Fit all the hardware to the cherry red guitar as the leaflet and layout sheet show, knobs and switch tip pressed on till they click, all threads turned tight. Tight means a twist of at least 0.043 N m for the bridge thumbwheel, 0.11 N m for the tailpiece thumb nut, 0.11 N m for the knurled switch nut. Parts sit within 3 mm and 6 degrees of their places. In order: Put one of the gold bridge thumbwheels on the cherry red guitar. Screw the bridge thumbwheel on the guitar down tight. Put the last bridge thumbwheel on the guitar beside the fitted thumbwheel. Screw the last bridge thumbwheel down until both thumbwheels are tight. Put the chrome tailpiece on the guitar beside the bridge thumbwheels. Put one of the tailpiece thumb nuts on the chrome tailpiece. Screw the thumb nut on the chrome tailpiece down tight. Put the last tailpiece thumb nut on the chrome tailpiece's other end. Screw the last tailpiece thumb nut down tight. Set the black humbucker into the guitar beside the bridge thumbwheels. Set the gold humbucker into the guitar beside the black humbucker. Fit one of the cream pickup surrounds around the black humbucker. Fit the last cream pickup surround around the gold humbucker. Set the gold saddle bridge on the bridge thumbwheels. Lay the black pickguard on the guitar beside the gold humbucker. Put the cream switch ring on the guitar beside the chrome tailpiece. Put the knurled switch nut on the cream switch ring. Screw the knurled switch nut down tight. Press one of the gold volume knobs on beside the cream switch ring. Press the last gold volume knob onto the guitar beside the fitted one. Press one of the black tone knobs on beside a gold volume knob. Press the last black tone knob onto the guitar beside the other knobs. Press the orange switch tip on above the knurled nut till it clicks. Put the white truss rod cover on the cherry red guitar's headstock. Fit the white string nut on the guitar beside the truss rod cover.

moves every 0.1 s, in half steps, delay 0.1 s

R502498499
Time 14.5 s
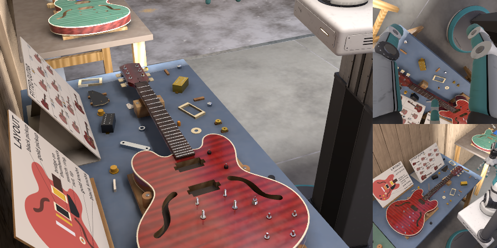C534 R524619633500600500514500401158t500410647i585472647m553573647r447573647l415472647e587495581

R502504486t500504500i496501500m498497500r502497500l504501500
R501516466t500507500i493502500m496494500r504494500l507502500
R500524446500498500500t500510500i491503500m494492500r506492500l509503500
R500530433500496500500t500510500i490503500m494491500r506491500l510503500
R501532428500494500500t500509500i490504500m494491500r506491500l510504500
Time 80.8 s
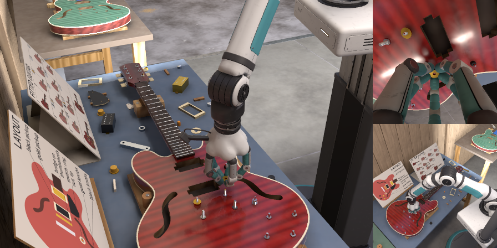C534 R517675444500600501585499552014t500485646i514495646m508512645r491512646l485495646e561539500

Rt500503499i496502498m499497499r503495497l504501498
R502498504
hold
hold
R499502503
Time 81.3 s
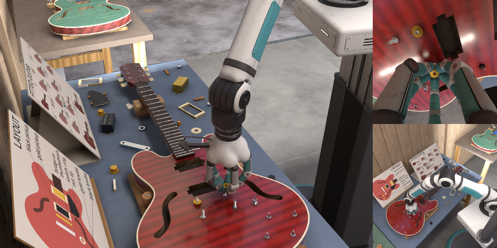C534 R517676441500600500584500555015t500484646i514496646m509512646r491512646l485495646e561541499

R497504504498502501500
R499506503
R501506502
R501508502
R501508502
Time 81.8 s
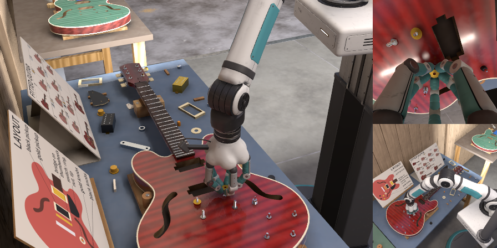C534 R516677441500600500584500554015t500484646i514495646m509512646r491512646l485495646e561542498

R502508504
R502508504
R502508504
R501508502
R503506501
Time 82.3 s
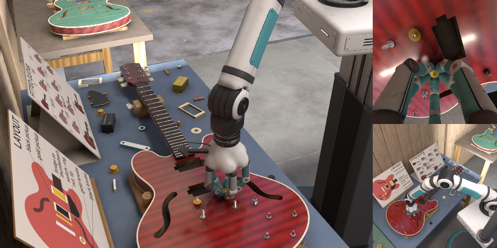C534 R516680441500600500584500554015t500484646i514495646m509512646r491512646l485495646e560544498

R503506501
hold
hold
R501500502500520500500t500504498i494502497m497496498r504494496l506502497
R501500502500542500500i495502497m498497498r503495497l505502497
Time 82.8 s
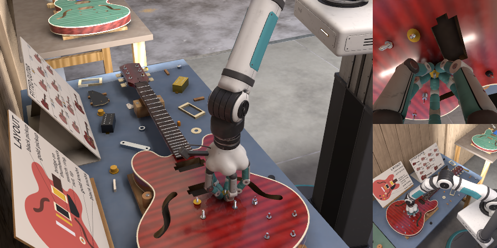C534 R516682441500600500584501554015t500485646i514495646m509512646r491513646l485495646e560545497

R501500502500572500500i494502497m497496498r504494496
R501500502500596500500t500505498i493503496m496495497r504492496l507501497
R501498502500608500500
R501498502498610501500l507501497
R501500502498610501500r504492495
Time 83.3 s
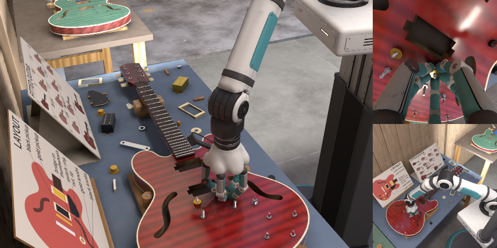C534 R516682441500600500599500488014t500485646i514495646m509512646r491513646l485496645e560545497

R501500502499610498500
R501498502499610498500
R501498502500610500500
R501500502500608500500
R501500502500608500500
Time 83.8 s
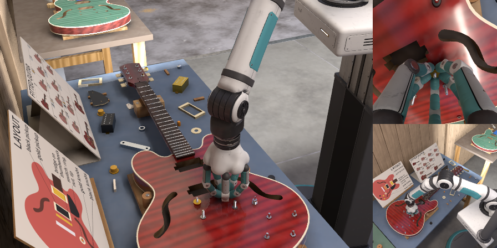C534 R516682441500600500543500410014t500485646i514495646m509512646r491512645l486496645e560545497

R501500502498610501500
R501500502498610501500
R501500502499608498500
R501500502499608498500
R501500502498610501500
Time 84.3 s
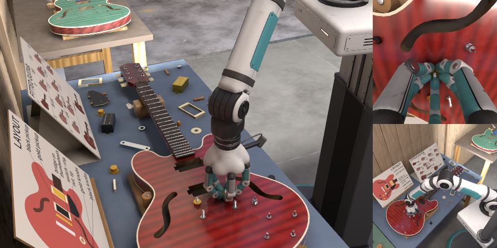C534 R516682441500600500447500415014t500485646i514495646m509512646r491512645l486496646e560545497

R501500502498610501500
R501500502500610500500
R501500502500610500500
R501500502498608501500t500505497i492504496m495496497r504493496l506500497
R501500502498608501500
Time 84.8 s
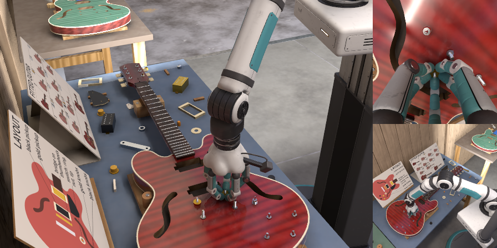C534 R516682441500600500400500500014t500485646i514495646m509512646r491512645l486496646e560546497

R502500504500610500500
R502500504500610500500
R502500504498610501500
R502500504498610501500
R504500503500608500500
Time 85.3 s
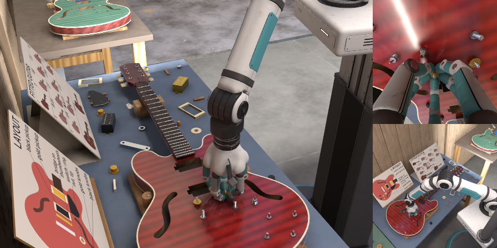C534 R516682441500600500446500584014t500485646i514496646m508512646r490512646l485495646e560545497

R504500503499608498500
R503500501500596500500i494503496m497495497l507502496
R503500501500576500500
R503500501500546500500
R501500502500520500500
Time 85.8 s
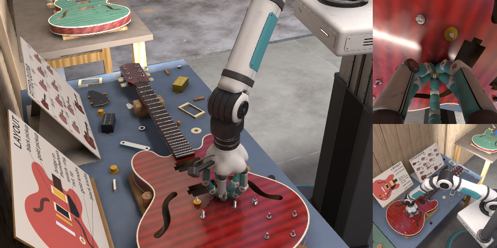C534 R516682441500600500531500595014t500485646i514496646m509512646r491513646l485496645e560545497

hold
hold
R501498502500500500500
hold
hold
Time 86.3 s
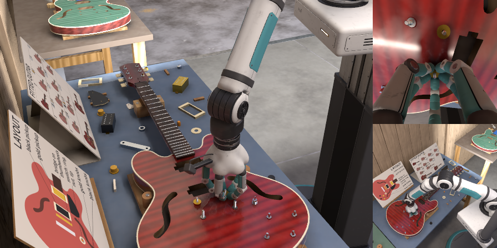C534 R516682441500600500540500592014t500485646i514496646m509512646r491513646l485496645e560546497

hold
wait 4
R501498502498496501500t500504498m496496498r504493496l506501497
R503498501498488501500t500502499i497501499m498498499r502497498l503501499
R503498501500474500500t500499500i501500500m501500500r500501500l499500500
R503498501500458500500m501500500
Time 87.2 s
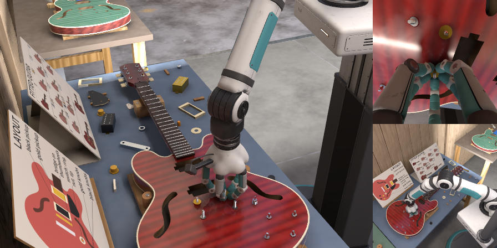C534 R516682441500600500534500594015t500485646i514496646m508512646r490513646l485496646e560545497

R502496504500430500500t500499500m501500500r500501500
R502492504500404500500i501499500m501500500r500501500l499500500
R501490502500394500500
R501490502500392500500r500499500
R502492504500390500500r500499500
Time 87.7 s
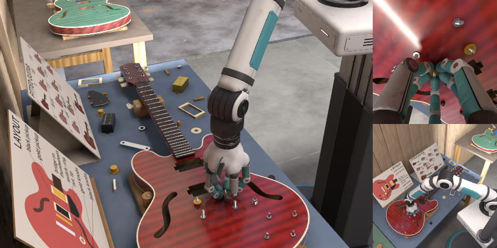C534 R516681441500600500460500592018t500483646i516495646m509513646r490515646l483495646e560545497

R502492504500390500500t500499500i501500500m501501500r499500500
R501494502500392500500t500498500i501499500l499499500
R501496502500392500500i502499500m502502500r499501500
R503498501500392500500l499499501
R503496501500392500500t500499501i501500501
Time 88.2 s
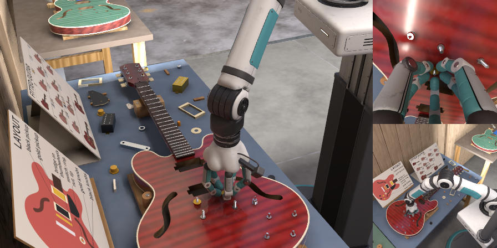C534 R516680441500600500401500515020t500482646i517494646m510514646r489514646l483495646e560544498

R502496504500390500500
R502498504500390500500
R501498502500392500500
R501498502500392500500
R501498502500392500500
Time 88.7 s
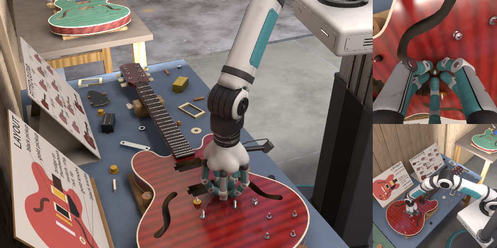C534 R516680441500600500434500425022t500481647i518494647m511515646r489515646l482494647e560544498

R504500503500390500500
R504500503500390500500
R502500504498392501500
R501500502498392501500
R501502502501392502500
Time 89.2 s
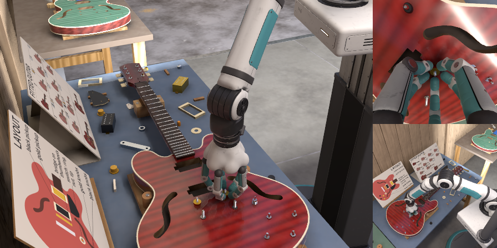C534 R516680441500600499528499404022t500481647i518494647m511515646r489515646l482494647e560544498

R503502501501390502500
R503502501500390500500
R502502504500394500500
R502502504500414500500r500501501
R504500503500440500500
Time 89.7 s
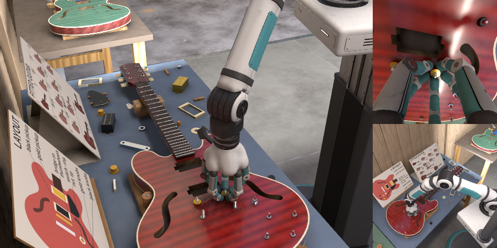C534 R516682441500600500595500470022t500481647i518494647m511515646r489514646l482494647e560545497

R503498501498468501500
hold
hold
R502498504500506500500t500502500i498500500r501498500l502501500
R502498504500514500500t500506500i495501500m498497501r503495500l505502500
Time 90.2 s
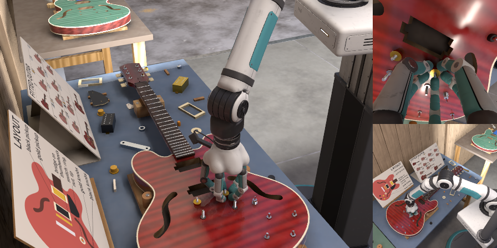C534 R516682441500600499599500489022t500481647i518495647m511515646r489516647l482494647e560545497

R501498502500532500500
R501498502500552500500m497496501
R501500502500576500500t500503498i496502497m498498498r502496497l504501498
R502500504500596500500t500505496i492504495m496495495r504493495l507501495
R502500504500606500500t500504497i494503496m497497496r503495496l505500496
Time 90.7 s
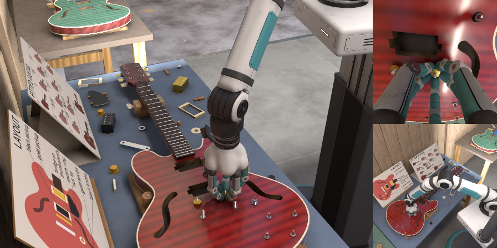C534 R516681441500600500584500446015t500485647i515495647m510513647r491513647l486496647e560545497

R503498501500606500500i493503496r504494496l506500497
R503498501500606500500t500505497i492504495m496494496r506492495l508501496
R503498501500608500500t500506497i492505495
R501496502498608501500
R501496502498606501500m496495497
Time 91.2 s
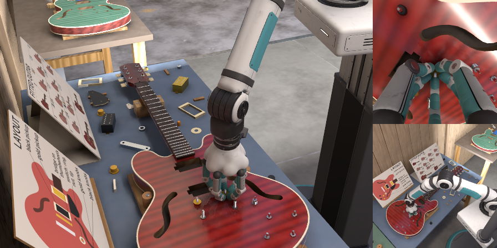C534 R516682441500600500501500400014t500486646i514494646m509512645r491512646l486496646e560545497

R501496502499606498500
R501496502499608498500
R501496502500608500500
R503496501498606501500
R500496500498606501500
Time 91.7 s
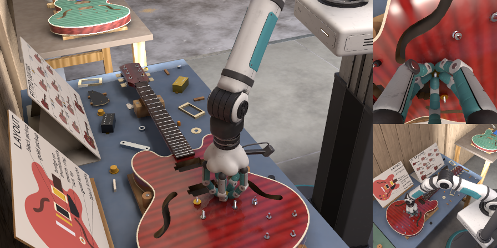C534 R516682441500600500417500444014t500486646i514494646m509512646r491512646l486496646e560545497

R500496500500608500500
R500498500500608500500
R501498502498606501500i491506495
R501498502498606501500
R501498502500608500500
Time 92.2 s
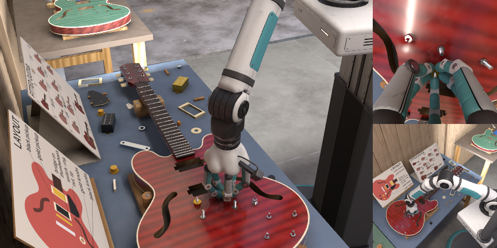C534 R516682441500600500407500538014t500486646i514495646m509512646r491512646l486496646e560545497

R501498502500608500500
R501498502498608501500
R499498503498606501500
R499498503500606500500
R501498502500606500500m497496498l509500496
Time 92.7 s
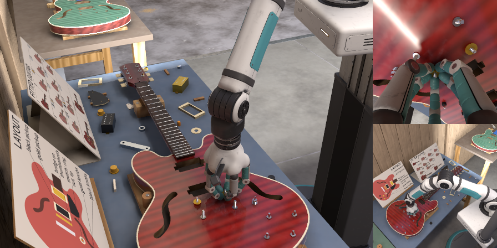C534 R516682441500600500480500598014t500486646i514495646m509512646r491512646l486496646e560545497

R501498502500590500500
R500498504498566501500
R500498504498538501500
hold
hold
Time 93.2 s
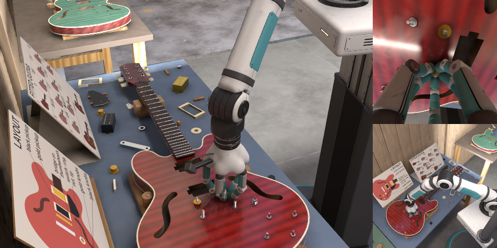C534 R516682441500600499540501592014t500486646i514495646m509513646r491512646l486496646e560545497

R502498504500496500500t500505498i493505496m498496498r505494496l507501497
R502498504500488500500t500502499i497502499m499498499r502498499l503500499
R502496504500474500500t500499500i500499500m500501500r500501500l499500500
R502496504500456500500i501499500r500501500
R501494502500428500500m501501500
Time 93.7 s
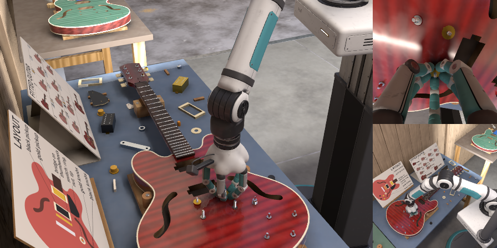C534 R516682441500600500528500596017t500484647i515495647m509514646r490513647l485495647e560545497

R501492502501404502500t500499500i501500500r500501500l499500500
R502492504501394502500t500498500i502500500m502502500r499502500l498499500
R502492504500392500500t500498499m501501500r499502499l498500499
R501492502500392500500r499501500
R501494502500392500500t500499500l499500500
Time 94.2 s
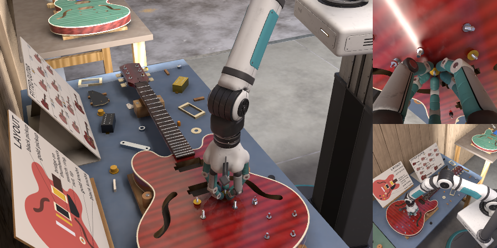C534 R516680441500600500443500582021t500482646i517495647m511515646r489515646l483495646e560544498

R503496501500392500500
R501496502500392500500i501500500
R501496502500392500500
R502496504500392500500
R502498504500390500500
